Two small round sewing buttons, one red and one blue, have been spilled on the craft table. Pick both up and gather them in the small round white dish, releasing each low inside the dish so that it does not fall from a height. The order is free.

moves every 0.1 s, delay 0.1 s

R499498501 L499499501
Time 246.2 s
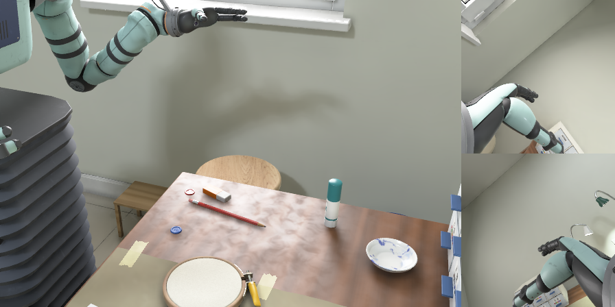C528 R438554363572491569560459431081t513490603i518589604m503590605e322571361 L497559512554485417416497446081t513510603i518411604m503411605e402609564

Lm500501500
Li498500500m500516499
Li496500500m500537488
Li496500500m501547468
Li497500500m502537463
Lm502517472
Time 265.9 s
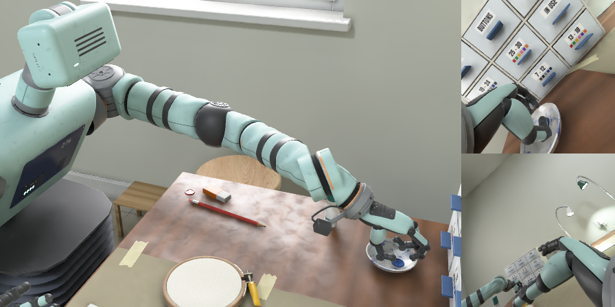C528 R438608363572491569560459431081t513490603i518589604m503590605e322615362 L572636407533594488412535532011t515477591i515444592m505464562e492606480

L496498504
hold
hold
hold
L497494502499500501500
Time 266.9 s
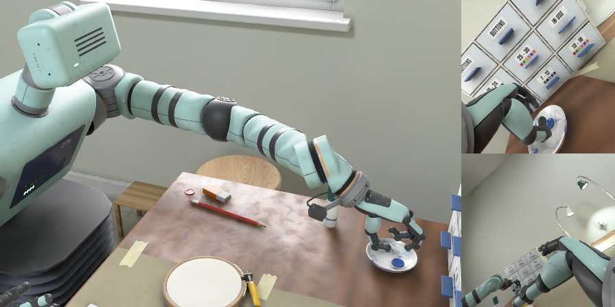C528 R438608363572491569560459431081t513490603i518589604m503590605e322615362 L569630408530594482412534532011t514477591i515444592m505464562e496606488

L472481510488505507500t500506500i499494500
L468484510486506508500
L464486510485507508500
L461487511485507509500
L461487511485507509500
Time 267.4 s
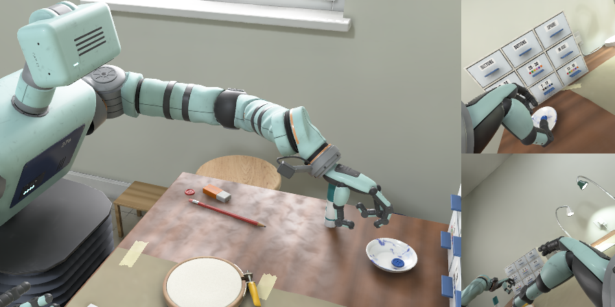C528 R438608363572491569560459431081t513490603i518589604m503590605e322615362 L553622412516590459411531533019t514482591i514438592m505464562e502609507

L461488511485507509500e501510531
L461488511484507509500e499510529
L461488511484507509500
L462489511486508509500
L464492511487509508500
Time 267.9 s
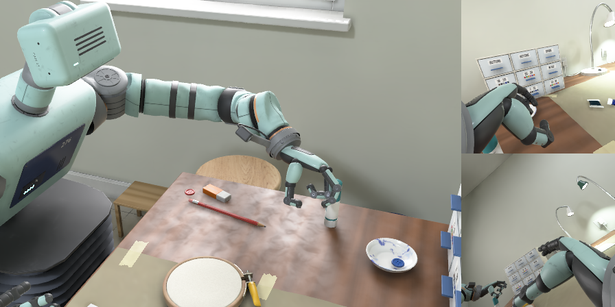C528 R438608363572491569560459431081t513490603i518589604m503590605e322615362 L531615417496575434411527536020t514483591i514438592m505464562e502615524

L467494511490510505500
L471496512493511502500
L475498514496512500500
L479501515499513497500
L482504516502515494500
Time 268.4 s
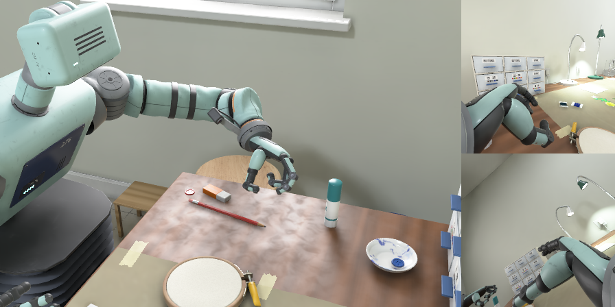C528 R438608363572491569560459431081t513490603i518589604m503590605e322615362 L515612423479563426415526546020t514483591i514438592m505464562e500620536

L484506517505516492500
L485506517506516492500
L486506517505516491500
R499498501 L486506517505516491500
L486506517505516491500
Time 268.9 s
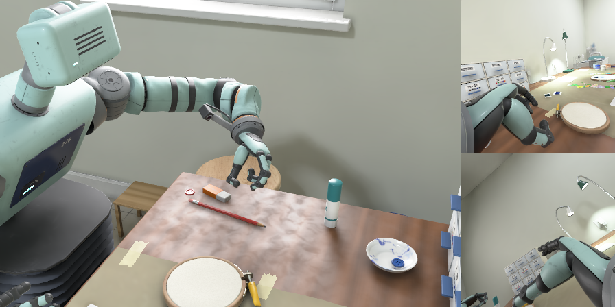C528 R438608363572491569560459431081t513490603i518589604m503590605e322615362 L505616433469573439438533571020t514483591i514438592m505464562e498616546

L485506516506516491500
L485506516506515491500
L486506517505515491500
L486507517505516491500
L485507517506516491500
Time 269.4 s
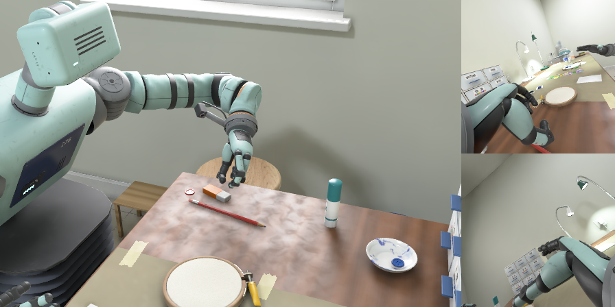C528 R438608363572491569560459431081t513490603i518589604m503590605e322615362 L497621443468584456467534588020t514483591i514438592m505464562e496615552

L485506517506516491500
L485506516506516491500
L485507516506515491500
L485507517505515491500
L485507517505516491500
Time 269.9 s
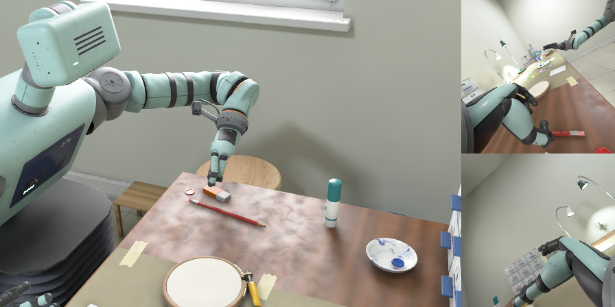C528 R438608363572491569560459431081t513490603i518589604m503590605e322615362 L490625451472592472497528596020t514483591i514438592m505464562e494614555

L485506517506516491500
L485506516506515491500
L486508515506515491500
L487509514506515491500
L490510512505515492500
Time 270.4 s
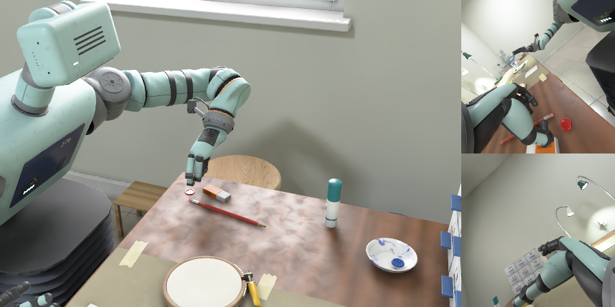C528 R438608363572491569560459431081t513490603i518589604m503590605e322615362 L482631462485598490532515594020t514483591i514438592m505464562e494613556

L491510509505514492500
L493510506505512493500
L496509504504509494500
L498507503503507496500
L499504501502505497500
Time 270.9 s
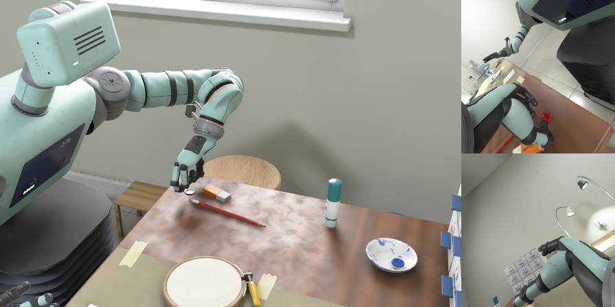C528 R438608363572491569560459431081t513490603i518589604m503590605e322615362 L479637466498600500555501584020t514483591i514438592m505464562e495613554

L499502500
hold
hold
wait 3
L501499500
hold
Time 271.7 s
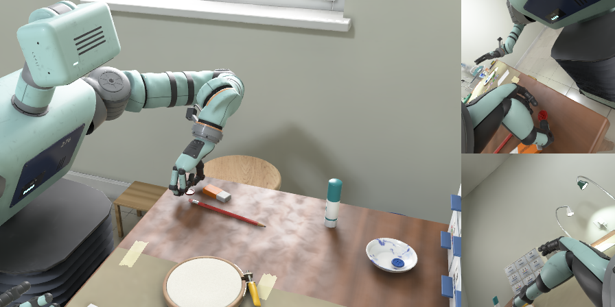C528 R438608363572491569560459431081t513490603i518589604m503590605e322615362 L478639466501600502558498581020t514483591i514438592m505464562e496613553

hold
hold
L499499500499500500500
L499500500
L499502501499501499500
L499504501
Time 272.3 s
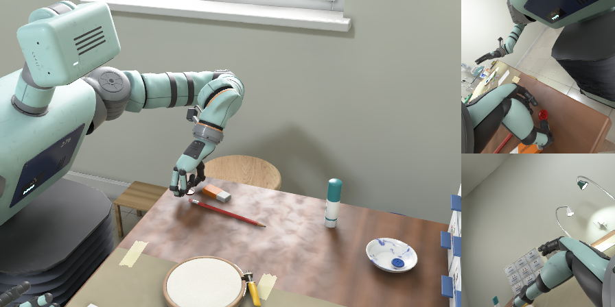C528 R438608363572491569560459431081t513490603i518589604m503590605e322615362 L479639466501600502558498581020t514483591i514438592m505464562e496614552

L499504501500500500500
L499503501
hold
hold
Lt500497500i500502501
Lt500495500i500504501
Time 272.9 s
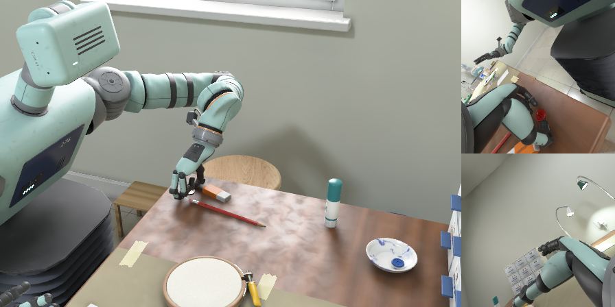C528 R438608363572491569560459431081t513490603i518589604m503590605e322615362 L479641466501600501559499581019t514483591i514439591m505464562e495615553

hold
Li500504501
Lt500498500i500504501
Li500504501
Lt500498500i500504501
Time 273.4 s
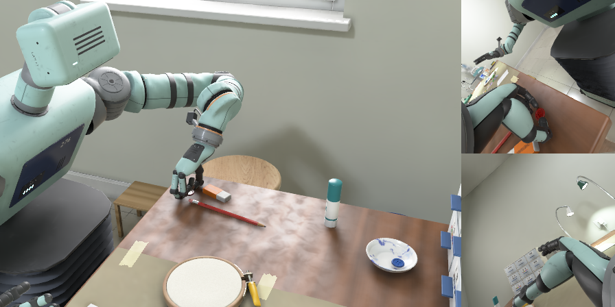C528 R438608363572491569560459431081t513490603i518589604m503590605e322615362 L478641466501600501559499581012t514478591i514443591m505464562e495615553

Lt500497500i500504501
Li500504501
Lt500500499i500501500
Lt500498498i500503498m500500498
Lm500500497
Lt501496499i501504499
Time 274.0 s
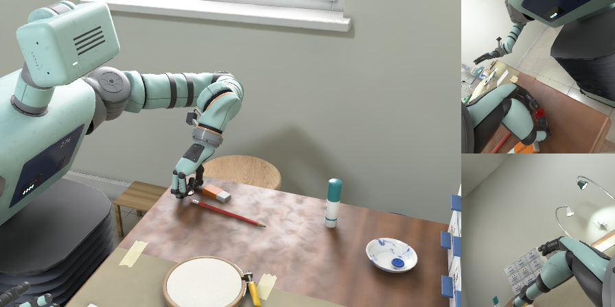C528 R438608363572491569560459431081t513490603i518589604m503590605e322615362 L478641466501600501559499581009t514477590i515446591m505464561e495615553

L500499501m500500497
L500496501m500500497
L500493501t500497499
L499491501
L499490501t500495498i500505498m500500498
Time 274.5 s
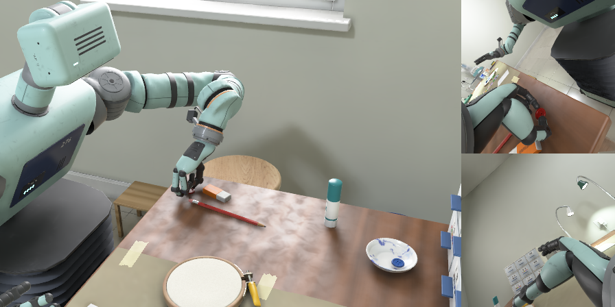C528 R438608363572491569560459431081t513490603i518589604m503590605e322615362 L479639466501600501559498581009t515476591i515447591m505463557e495614553

L499490501
L499492501
L499494500t500494498i501506498m500500498
hold
L500498501
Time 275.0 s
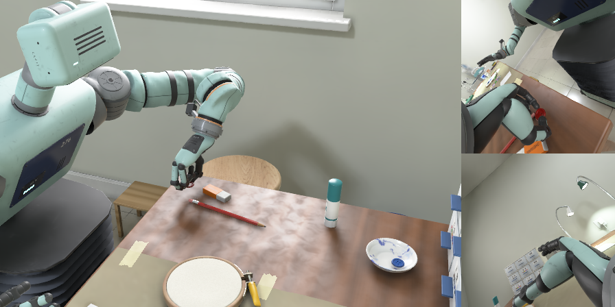C528 R438608363572491569560459431081t513490603i518589604m503590605e322615362 L478636466501600501559498581009t514476591i515447592m506463555e496612552

Lm500499499
hold
L499499500
L501497497499498500500
L503495494499496500500
L505493490499495499500
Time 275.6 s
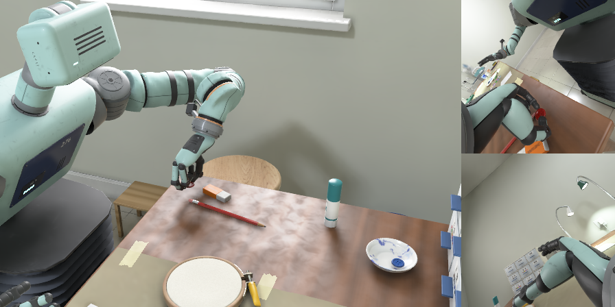C528 R438608363572491569560459431081t513490603i518589604m503590605e322615362 L479635465501600501558499582009t514476591i515447592m505463553e496611552

L507491487498493499500
L509490484498492499500
L511491483498491499500
L512492482498489499500
L514492481497488499500
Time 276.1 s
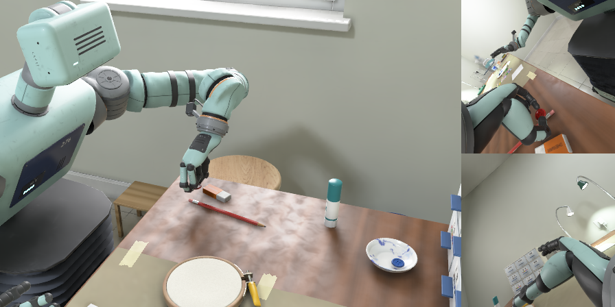C528 R438608363572491569560459431081t513490603i518589604m503590605e322615362 L484631457502600499546500589009t514476591i515447592m505462553e499610546

L515494482497488498500
L516496483497488498500
L517497483496487499500
L518498483496487499500
L519498483497486498500
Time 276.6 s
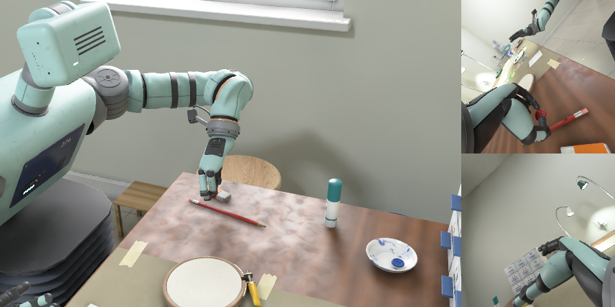C528 R438608363572491569560459431081t513490603i518589604m503590605e322615362 L492629446504600495524504597009t514476591i515447592m505462553e501609539

L519498483497486498500
L518499483497487498500
L519499483497487498500
L519498483497486498500
L518499483497486498500
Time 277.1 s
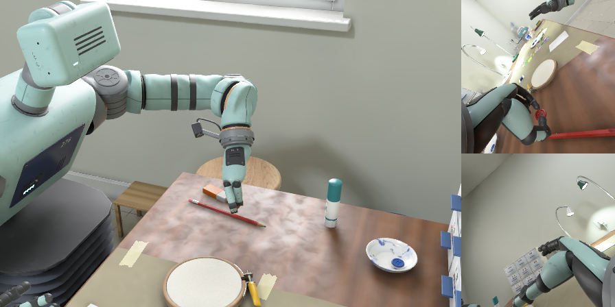C528 R438608363572491569560459431081t513490603i518589604m503590605e322615362 L503629436508599492499508600009t514476591i515447592m505462553e502609532

L518499483496487498500
L519499484496487499500
L520498485497486498500
L520498487497486498500
L520499489497487498500
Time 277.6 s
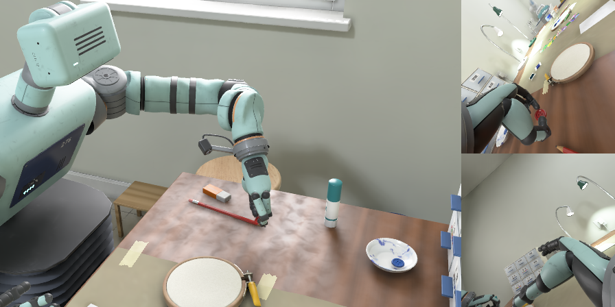C528 R438608363572491569560459431081t513490603i518589604m503590605e322615362 L513629427512599489477513596009t514476591i515447592m505462553e503610524

L520499491497487498500
L521498493497486498500
L522498494497486498500
L522499495497487499500
L522499496497487499500
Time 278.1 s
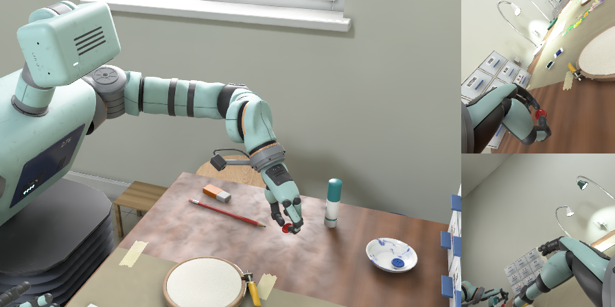C528 R438608363572491569560459431081t513490603i518589604m503590605e322615362 L526629420518598488451519585009t514476591i515447592m505462553e503610517

L522499496497486498500
L522498496497486498500
L522498496497487498500
L522499496497487498500
L522499496497486498500
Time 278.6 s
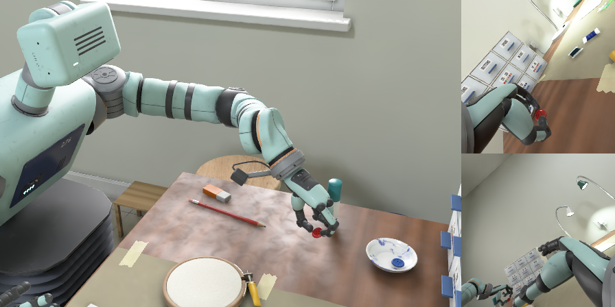C528 R438608363572491569560459431081t513490603i518589604m503590605e322615362 L539629417522597488432524569009t514476591i515447592m505462553e502610510

L523499496497486498500
L522499496497487498500
L522499496498487498500
L522498496498487498500
L523498497497487498500
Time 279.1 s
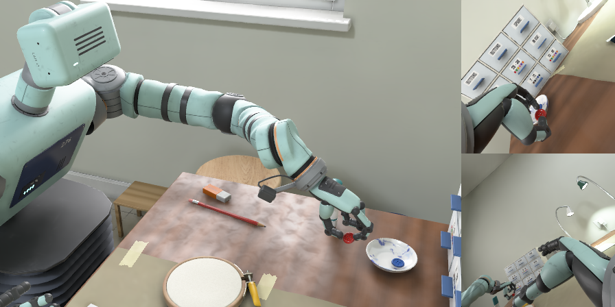C528 R438608363572491569560459431081t513490603i518589604m503590605e322615362 L550629414527596489419528551009t514476591i515447592m505462553e501609500

L524500498497488499500
L525500500498490499500
L524501501498491498500
L522501502498492498500
L519501503499494499500
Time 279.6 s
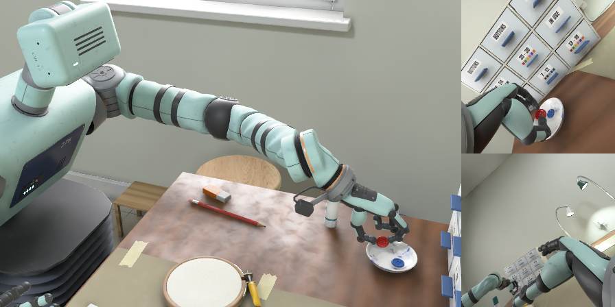C528 R438608363572491569560459431081t513490603i518589604m503590605e322615362 L565630411530595492410531529009t514476591i515447592m505462553e496606488

L516500503499496499500
L512500503
L507500504500498499500
L502499503
hold
